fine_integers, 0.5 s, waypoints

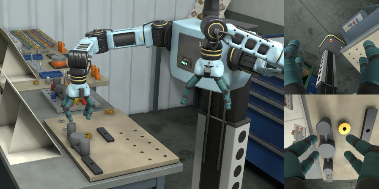R 519 -215 125, 0 0 -100, -95 31 0, 51, tips 19 -34 131, 19 34 131, -19 34 131, -19 -34 131. L 434 317 334, 0 0 -100, 57 -82 0, 112, tips 19 66 131, 19 -66 131, -19 -66 131, -19 66 131. Base. Camera 1488 1140 831, -65 -68 -35, -73 68 5
51864,-21528,12542,-18407,25399,-7,5139,1854,-3370,13103,1857,3389,13124,-1857,3369,13118,-1857,-3383,13132,43414,31674,33376,-29999,-9319,14,11170,1857,6611,13104,1857,-6610,13103,-1857,-6609,13104,-1857,6615,13101,0,0,0

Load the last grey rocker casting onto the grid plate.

51708,-21550,12655,-18403,25389,-34,5150,1832,-3429,13130,1857,3463,13144,-1857,3363,13124,-1857,-3453,13059,43208,31659,33474,-30007,-9321,-9,11170,1857,6611,13104,1857,-6610,13103,-1857,-6609,13103,-1857,6615,13101,3338,3443,73
